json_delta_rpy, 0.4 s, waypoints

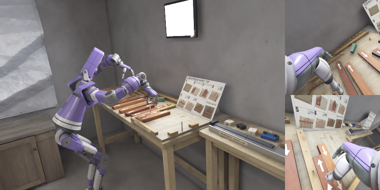R 457 -501 133, -10 16 -98, 59 -79 -19, 38, tips 15 10 124, 15 83 126, 6 43 74, -10 40 66. L 508 5 267, 0 0 -100, -100 0 0, 96, tips 15 12 123, 21 -106 124, 4 -106 125, -13 -107 122. Base. Camera -374 -1965 703, 44 85 -28, 87 -48 -10

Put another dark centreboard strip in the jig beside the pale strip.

{"right": {"position": {"x": 9.5, "y": 36.7, "z": -0.6}, "rotation": {"roll": -2.8, "pitch": -1.5, "yaw": 41.9}, "thumb": {"thumb_x": 0.1, "thumb_y": -0.3, "thumb_z": 0.0}, "index": {"index_x": 0.0, "index_y": 0.2, "index_z": 0.0}, "middle": {"middle_x": 0.0, "middle_y": -0.2, "middle_z": -0.3}, "ring": {"ring_x": 0.1, "ring_y": -0.2, "ring_z": -0.8}}, "left": {"position": {"x": 0.1, "y": -0.1, "z": 0.0}}, "base": {"forward": 0.0, "left": -0.1, "turn_left": 0.0}}
